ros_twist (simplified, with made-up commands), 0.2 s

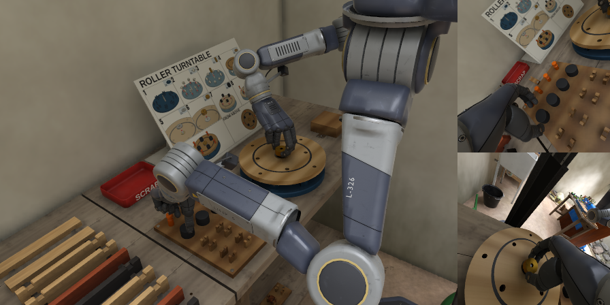R 407 19 875, 1 0 -100, -97 24 -1, 24, tips 14 28 124, 24 67 125, 6 66 125, -10 43 56, -22 42 51. L 424 350 859, 0 0 -100, -92 38 0, 42, tips 15 -19 125, 24 -75 125, 7 -76 125, -10 -40 66, -21 -39 60. Base. Camera -106 714 1413, 61 -59 -53, -74 -67 -9

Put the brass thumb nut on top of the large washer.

right_twist: {linear: {x: -0.003, y: -0.006, z: -0.001}, angular: {x: -0.02, y: 0.02, z: -2.14}}
right_gripper: {position: 0.009}
right_thumb: {thumb_x: 0.000, thumb_y: 0.000, thumb_z: 0.000}
right_index: {index_x: 0.000, index_y: 0.000, index_z: 0.000}
right_middle: {middle_x: 0.000, middle_y: 0.000, middle_z: 0.000}
right_ring: {ring_x: 0.000, ring_y: 0.000, ring_z: 0.000}
right_little: {little_x: 0.000, little_y: 0.000, little_z: 0.000}
left_twist: {linear: {x: 0.000, y: 0.000, z: 0.000}, angular: {x: 0.00, y: 0.00, z: 0.00}}
left_gripper: {position: 0.042}
left_thumb: {thumb_x: 0.000, thumb_y: 0.000, thumb_z: 0.000}
left_index: {index_x: 0.000, index_y: 0.000, index_z: 0.000}
left_middle: {middle_x: 0.000, middle_y: 0.000, middle_z: 0.000}
left_ring: {ring_x: 0.000, ring_y: 0.000, ring_z: 0.000}
left_little: {little_x: 0.000, little_y: 0.000, little_z: 0.000}
cmd_vel: {linear: {x: 0.000, y: 0.000}, angular: {z: 0.00}}
